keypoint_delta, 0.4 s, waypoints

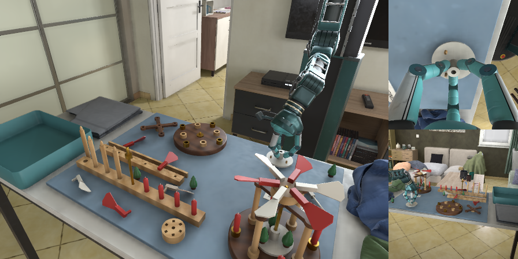R 300 518 709, 0 100 0, 86 0 52, 15, tips 0 -15 152, 14 8 152, -15 9 152. Base. Camera 566, 0 52 86, 100 -1 0

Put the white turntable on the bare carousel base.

R438470523513499518493499492t500514493i483491490m518489489
